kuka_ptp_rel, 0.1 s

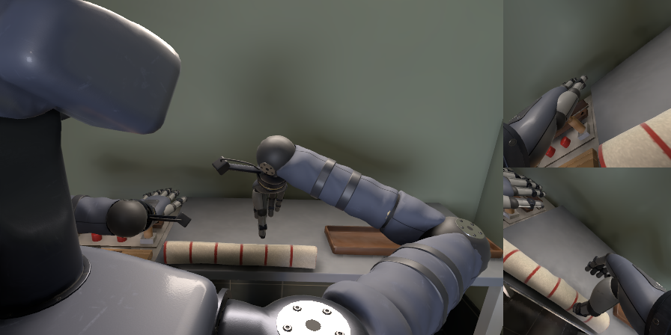R joints 87 47 -68 119 65 -90 59, 515 -145 957, 1 0 -100, 99 16 1, 69, tips 15 5 125, 21 89 126, 4 89 125, -12 89 121, -28 91 109. L joints 85 37 -92 125 19 -92 93, 558 102 898, 47 4 -88, -88 -7 -47, 29, tips 56 -104 74, 27 -144 97, 4 -153 102, -17 -145 97, -40 -123 85. Torso joints 556. Base. Camera -140 -194 1320, 94 11 -33, 12 -99 2

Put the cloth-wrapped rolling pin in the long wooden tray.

R: PTP_REL {A1 -0.42, A2 -1.47, A3 -0.43, A4 0.74, A5 -0.77, A6 -0.47, A7 1.66}
R: GRIP(69.6)
